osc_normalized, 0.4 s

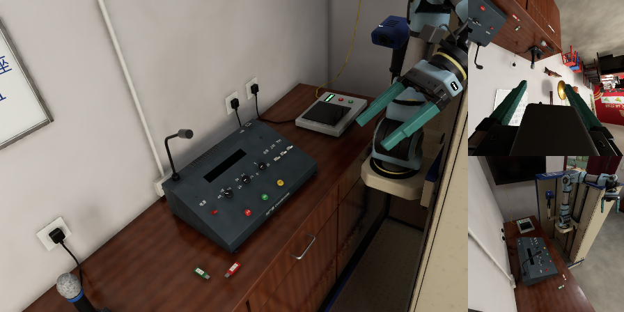R 564 -55 575, 66 -49 -57, 64 77 7, 80. Camera 1097 134 954, -56 -58 -60, -63 76 -15

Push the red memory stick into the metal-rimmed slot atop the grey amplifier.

[0.058, -0.119, 0.004, 0.003, 0.020, 0.014, -0.27]
